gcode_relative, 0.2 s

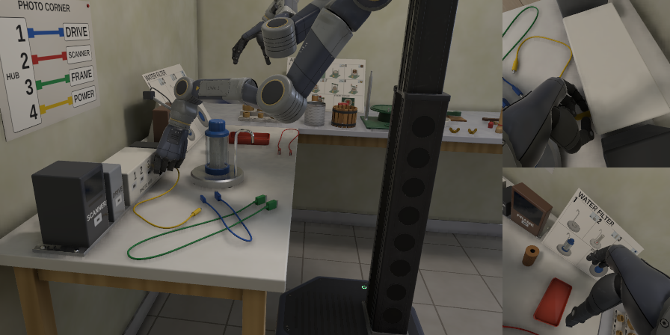R 393 -279 309, 0 0 -100, 100 0 0, 96, tips 15 -12 123, 21 106 124, 4 106 125, -13 107 122, -28 104 102. L 598 149 42, 40 -32 -86, 8 -92 38, 3, tips 15 -33 106, 19 -57 108, 7 -45 62, -10 -43 56, -22 -42 51. Base. Camera 207 1183 433, 12 -94 -33, -99 -13 2

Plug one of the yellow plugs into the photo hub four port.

T1 G91 G1 X-0.4 Y-0.1 Z0.1
T2 G91 G1 X-5.5 Y-0.4 Z9.0 A0.0 B0.0 C0.0 S13.4
T2 M100 (thumb) 0.5 5.5 0.4
T2 M100 (index) -1.0 -7.6 -1.1
T2 M100 (middle) 0.0 1.0 4.6
T2 M100 (ring) 0.1 0.8 2.4
T2 M100 (little) -0.3 0.6 2.1
